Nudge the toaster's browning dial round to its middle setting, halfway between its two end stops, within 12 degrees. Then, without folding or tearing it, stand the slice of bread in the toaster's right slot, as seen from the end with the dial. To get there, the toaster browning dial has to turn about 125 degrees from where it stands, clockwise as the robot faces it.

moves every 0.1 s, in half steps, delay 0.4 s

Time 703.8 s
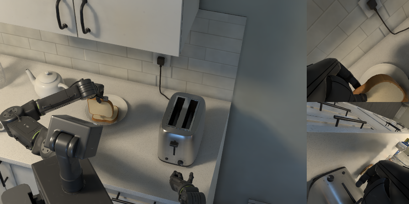C546 R532859507536523591413543524025t512513605i513565605m506537562r491534556l482533550e538843390 L445856604502600509478509403000t513468604i514454605m505463559r492465552l482466547e371826544

hold
hold
hold
hold
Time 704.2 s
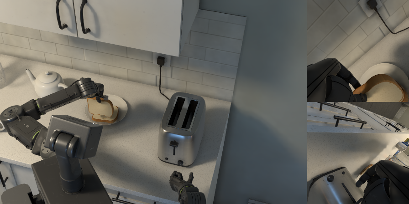C546 R532859507536523591413543524025t512513605i513565605m506537562r491534556l482533550e538843390 L445855604501600508479508403000t513468604i514454605m505463559r492465552l482466547e372826545

hold
hold
hold
hold
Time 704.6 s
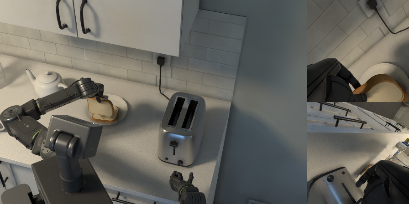C546 R532859507536523591413543524025t512513605i513565605m506537562r491534556l482533550e538843390 L445855604501600508479508403000t513468604i514454605m505463559r492465552l482466547e372826545

hold
hold
hold
hold
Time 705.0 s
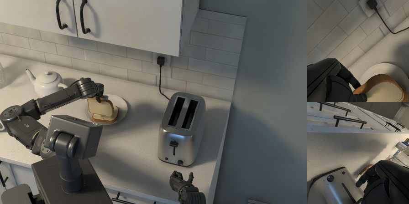C546 R532859507536523591413543524025t512513605i513565605m506537562r491534556l482533550e538843390 L445855604501600508479508403000t513468604i514454605m505463559r492465552l482466547e372826545

hold
hold
hold
hold
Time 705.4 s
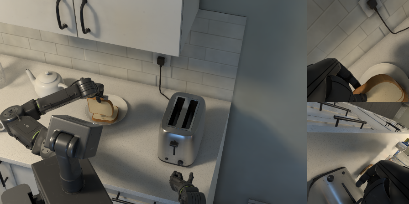C546 R532859507536523591413543524025t512513605i513565605m506537562r491534556l482533550e538843390 L445855604501600508479508403000t513468604i514454605m505463559r492465552l482466547e372826545

hold
hold
hold
hold
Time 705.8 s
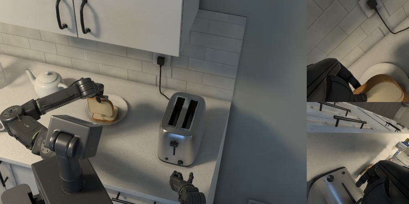C546 R532859507536523591413543524025t512513605i513565605m506537562r491534556l482533550e538843390 L445855604501600508479508403000t513468604i514454605m505463559r492465552l482466547e372826545

hold
hold
hold
hold
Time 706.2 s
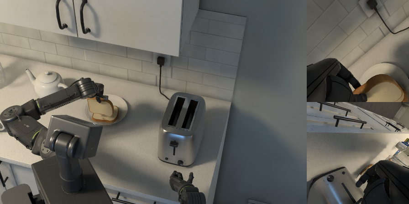C546 R532859507536523591413543524025t512513605i513565605m506537562r491534556l482533550e538843390 L445855604501600508479508403000t513468604i514454605m505463559r492465552l482466547e372826545

hold
hold
hold
hold
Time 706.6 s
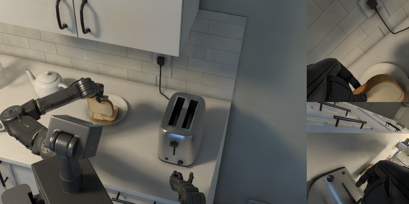C546 R532859507536523591413543524025t512513605i513565605m506537562r491534556l482533550e538843390 L445855604501600508479508403000t513468604i514454605m505463559r492465552l482466547e372826545

hold
hold
hold
hold
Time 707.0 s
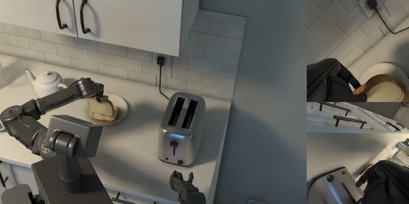C546 R532859507536523591413543524025t512513605i513565605m506537562r491534556l482533550e538843390 L445855604501600508479508403000t513468604i514454605m505463559r492465552l482466547e372826545

hold
hold
hold
hold
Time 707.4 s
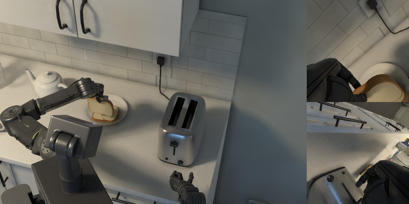C546 R532859507536523591413543524025t512513605i513565605m506537562r491534556l482533550e538843390 L445855604501600508479508403000t513468604i514454605m505463559r492465552l482466547e372826545

hold
hold
hold
hold
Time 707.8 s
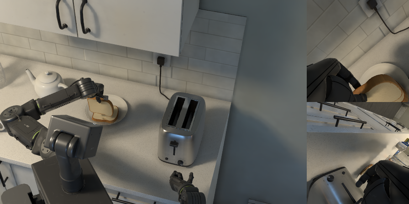C546 R532859507536523591413543524025t512513605i513565605m506537562r491534556l482533550e538843390 L445855604501600508479508403000t513468604i514454605m505463559r492465552l482466547e372826545

hold
hold
L501498496
L506492494502504499500
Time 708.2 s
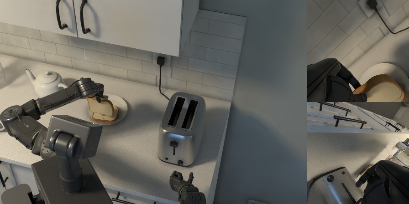C546 R532859507536523591413543524025t512513605i513565605m506537562r491534556l482533550e538843390 L445855604501600508479508403000t513468604i514454605m505463559r492465552l482466547e372826545

L515486489503510501500
L529472480506520504500
L544462473508528506500
L554450467509536509500
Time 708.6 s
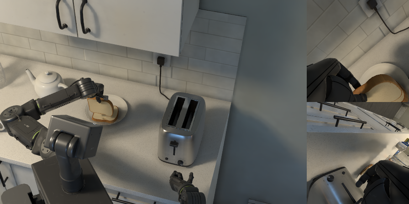C546 R532859507536523591413543524025t512513605i513565605m506537562r491534556l482533550e538843390 L445855604501600508479508403000t513468604i514454605m505463559r492465552l482466547e372826545

L563444462511542509500
L566440459512546511500
L568438458512546511500
L568438458512546511500
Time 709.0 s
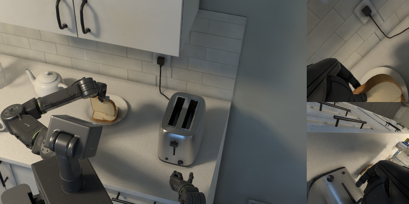C546 R532859507536523591413543524025t512513605i513565605m506537562r491534556l482533550e538843390 L449852602501599511470510405000t513468604i514454605m505463559r492465552l482466547e373825546

L570440458512546511500
L570440458511546509500
L573442459511548509500
L575444460511548509500
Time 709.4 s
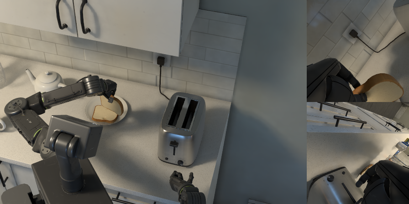C546 R532859507536523591413543524025t512513605i513565605m506537562r491534556l482533550e538843390 L459843597498598517448514416000t513468604i514454605m505463559r492465552l482466547e376821551

L577446460512546511500
L584450460512546511500
L588454460512546511500
L594458460511546509500
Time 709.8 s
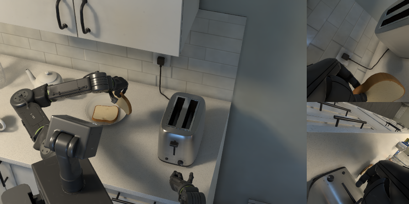C546 R532859507536523591413543524025t512513605i513565605m506537562r491534556l482533550e538843390 L471834591497597524428515432000t513468604i514454605m505463559r492465552l482466547e382814557

L599462463511546509500
L606466463513546508500e585424520
L613472465513548508500
L623480463511548509500
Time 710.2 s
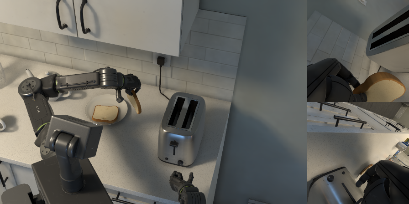C546 R532859507536523591413543524025t512513605i513565605m506537562r491534556l482533550e538843390 L484826585498595531412513454000t513468604i514454605m505463559r492465552l482466547e391804562

L630486465511546509500e616422501
L634490466511546509500e622426493
L635492468513544506500e625430484
L627494469511542507500e621440477
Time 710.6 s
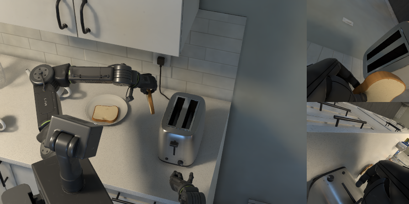C546 R532859507536523591413543524025t512513605i513565605m506537562r491534556l482533550e538843390 L501821580501593538403510478000t513468604i514454605m505463559r492465552l482466547e403791566

L613494473510538505500
L588494479508530504500
L562496484507520502500
L535496491504512499500
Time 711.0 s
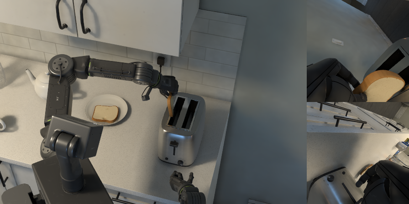C546 R532859507536523590413543524025t512513605i513565605m506537562r491534556l482533550e538843390 L522819576506591542400504504000t513468604i514454605m505463559r492465552l482466547e422779565

L515498495
hold
hold
hold
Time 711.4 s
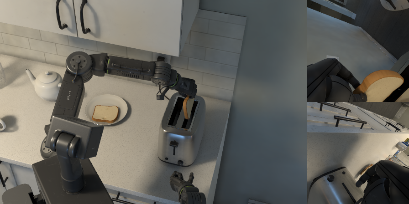C546 R533859507536523591413543524025t512513605i513565605m506537562r491534556l482533550e538843389 L538818572510589545402500522000t513468604i514454605m505463559r492465552l482466547e436773562

hold
hold
hold
L497498499
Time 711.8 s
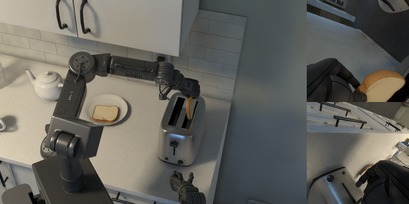C546 R532859507536523591413543524025t512513605i513565605m506537562r491534556l482533550e538843389 L540818572512589545403501524000t513468604i514454605m505463559r492465552l482466547e438773562

hold
hold
hold
L491506499501498502500
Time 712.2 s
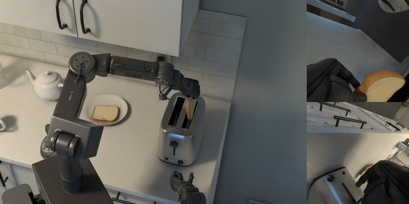C546 R533859507536523591413543524025t512513605i513565605m506537562r491534556l482533550e538843389 L540818572512589545403501524000t513468604i514454605m505463559r492465552l482466547e438773562

L487516500499498503500
L486528503495498504500e501504502
L491538503491500503500e506502500
L496548506489500504500
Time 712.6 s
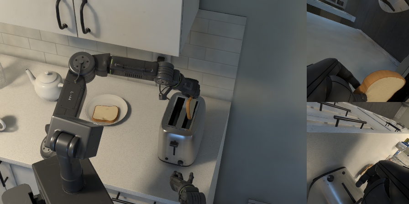C546 R532859507536523591413543524025t512513605i513565605m506537562r491534556l482533550e538843389 L540818572512589545403501524000t513468604i514454605m505463559r492465552l482466547e438773562

L500554506485500505500
L503560508478500505500
L503564509475500506500e525526504
L503560509477500506500e524524503
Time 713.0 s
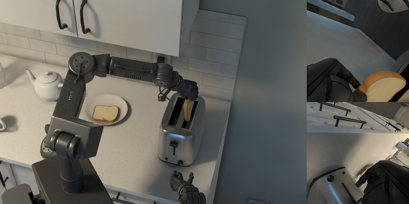C546 R532859507536523591413543524025t512513605i513565605m506537562r491534556l482533550e538843389 L538822573510590543403500523000t513468604i514454605m505463559r492465552l482466547e437774562

L503550508480500504500e523520501
L501538504e519514500
L501530502492500501500e516510499
Le512504498
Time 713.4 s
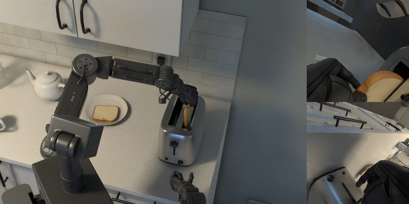C546 R533859507536523591413543524025t512513605i513565605m506537562r491534556l482533550e538843389 L539832574507594533403499524000t513468604i514454605m505463559r492465552l482466547e440777563

L499508498
hold
L497500497
hold
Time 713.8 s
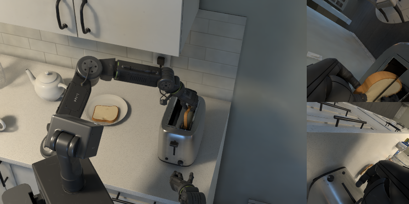C546 R532859507536523591413543524025t512513605i513565605m506537562r491534556l482533550e538843389 L539839575505597525403499524000t513468604i514454605m505463559r492465552l482466547e443779563

hold
Lt500499500
Lt500504500i500497500r500500501
Lt500512501i499488501m500500502r500500502l500500501
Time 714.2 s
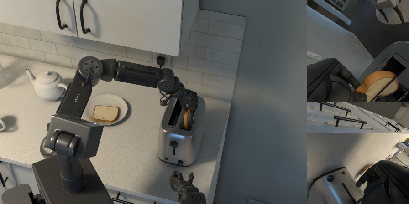C546 R532859507536523591413543524025t512513605i513565605m506537562r491534556l482533550e538843389 L539841575505597524403500524000t513468604i514454605m505463559r492465552l482466547e443779563

Lt500518501i499482501
Li499484500r500500502l500500501
Lm500500502l500500501
Ll500500501
Li500499500r500501501
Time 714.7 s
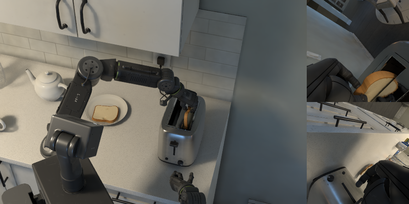C546 R532859507536523591413543524025t512513605i513565605m506537562r491534556l482533550e538843389 L539841575505597524403500524003t512472604i514450605m505463559r492466553l482466547e443779563

hold
hold
Ll501501501
hold
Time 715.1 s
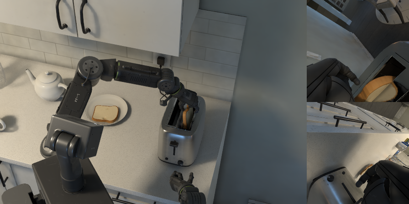C546 R532859507536523591413543524025t512513605i513565605m506537562r491534556l482533550e538843389 L539841575505597524403500524025t512486605i513434605m505463562r492466555l482466549e443779563

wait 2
L499496496
L499484496
L496470493
L490456482502500499500
L479450467504500499500
L461454439509500497500
L443460416514500497500
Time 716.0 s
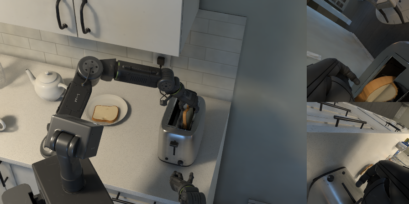C546 R532859507536523591413543524025t512513605i513565605m506537562r491534556l482533550e538843389 L539840575505597524403500524025t512487605i513434605m505463562r492467555l482467550e443779563

L427466396518500496500
L420470385520500496500
L419472384520500496500
L424474390517500494500e453466484
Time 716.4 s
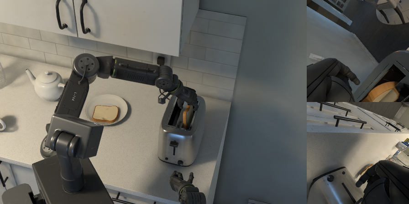C546 R533859507536523591413543524025t512513605i513565605m506537562r491534556l482533550e538843389 L537833571506596526403500524025t512487605i513434605m505463562r492467555l482467550e439774562

L437480411513500496500
L453486434509500497500
L472492461
L485494480504500501500
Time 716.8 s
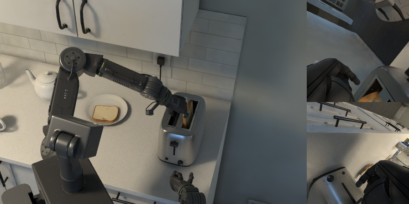C546 R532859507536522591413543524025t512513605i513565605m506537562r491534556l482533550e538843389 L525828555509593536403500523025t512487605i513434605m505463562r492467555l482467550e429765559

hold
L496498495
L499498496500500500500
hold
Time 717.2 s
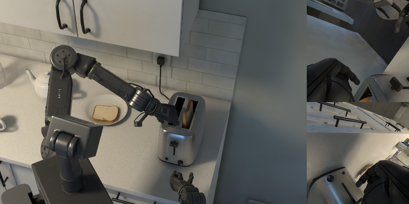C546 R532859507536522591413543524025t512513605i513565605m506537562r491534556l482533550e538843390 L517825543511590542403501523025t512487605i513434605m505463562r492467555l482467550e424762557

hold
hold
hold
hold
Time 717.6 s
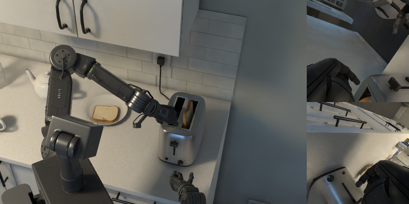C546 R532859507536523591413543524025t512513605i513565605m506537562r491534556l482533550e538843390 L517825543511590543403500523025t512487605i513434605m505463562r492467555l482467550e424761557

L497500497
hold
hold
hold
